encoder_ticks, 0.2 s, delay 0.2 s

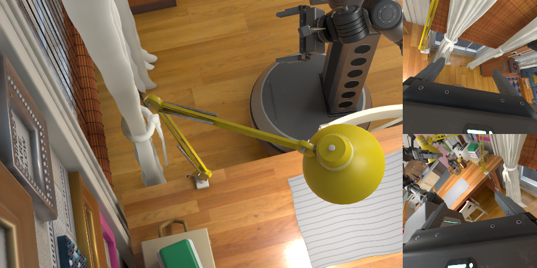R joints 109 30 -41 138 -65 15 -13, 313 -4 1506, 10 85 -51, 88 -32 -36, 110. L joints 72 122 -15 132 -62 44 -36, 281 448 1490, 71 -33 -62, -14 -93 34, 110. Torso joints 918. Camera 514 1389 2977, 0 -42 -91, -99 11 -5
3285,2387,1576,3619,1313,2219,1900,110,2869,3439,1876,3551,1348,2548,1635,110,918

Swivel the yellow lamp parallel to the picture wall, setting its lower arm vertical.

3283,2386,1576,3618,1313,2219,1898,110,2839,3428,1881,3568,1347,2499,1646,110,918
